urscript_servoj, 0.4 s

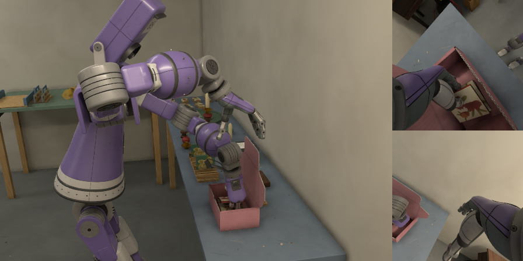R joints 17 114 8 126 93 -57 44, 391 -314 1227, 0 0 -100, 100 0 0, 96, tips 15 -12 123, 21 106 124, 4 106 125, -13 107 122. L joints 72 -3 -88 65 51 -80 -18, 433 -61 864, 13 65 -75, -11 76 64, 10, tips 14 -35 124, 24 -59 125, 7 -61 126, -10 -43 56. Torso joints 521. Base. Camera 113 -1343 1624, 14 93 -34, 99 -16 -3
servoj([0.3036, 1.9914, 0.1319, 2.1994, 1.6166, -1.0006, 0.7618]) # right
rq_move(0) # right
set_thumb([0.015, -0.012, 0.123]) # right
set_index([0.021, 0.106, 0.124]) # right
set_middle([0.004, 0.106, 0.125]) # right
set_ring([-0.013, 0.107, 0.122]) # right
servoj([1.2558, -0.0480, -1.5429, 1.1394, 0.8855, -1.4044, -0.3169]) # left
rq_move(228) # left
set_thumb([0.014, -0.035, 0.124]) # left
set_index([0.024, -0.059, 0.125]) # left
set_middle([0.007, -0.061, 0.126]) # left
set_ring([-0.010, -0.043, 0.056]) # left
set_torso([0.521])
set_base([0.000, 0.000, 0.0000])

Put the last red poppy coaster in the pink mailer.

servoj([0.3018, 1.9915, 0.1315, 2.1992, 1.6156, -1.0000, 0.7617]) # right
servoj([1.2089, 0.1108, -1.4721, 1.3134, 0.9362, -1.1906, -0.3681]) # left
rq_move(191) # left
set_thumb([0.015, -0.028, 0.124]) # left
set_index([0.024, -0.065, 0.125]) # left
set_middle([0.006, -0.067, 0.124]) # left
set_ring([-0.010, -0.041, 0.064]) # left
set_base([0.000, 0.000, -0.0001])
